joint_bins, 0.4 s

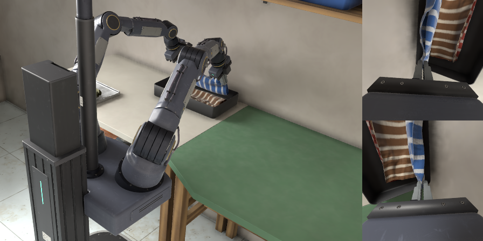R joints -27 66 -14 39 -19 54 -66, 741 -3 127, 51 0 -86, 86 4 51, 5. L joints 4 48 12 57 -37 49 -73, 728 239 137, 51 0 -86, -86 -4 -51, 3. Torso joints 418. Base. Camera -805 -975 919, 69 54 -49, 64 -77 7

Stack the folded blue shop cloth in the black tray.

128 125 130 141 130 129 128 16 131 126 127 140 130 129 129 0 128 128 128 128
